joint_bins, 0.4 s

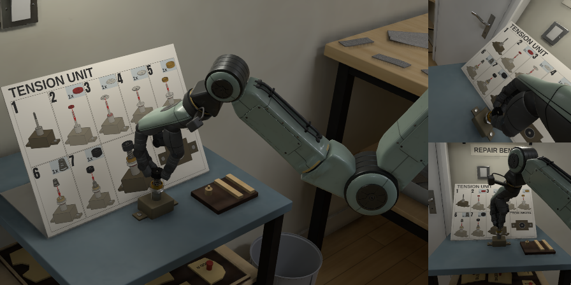R joints -74 22 106 -11 -92 14, 271 577 101, 0 1 -100, 57 82 1, 16, tips 20 37 148, 30 72 150, 8 73 150, -13 52 68. Torso joints 648. Base. Camera -924 693 850, 86 -16 -49, -14 -99 8

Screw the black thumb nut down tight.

128 128 128 128 128 128 42 125 100 139 131 145 135 129 144 135 128 127 128 128 128 128 128
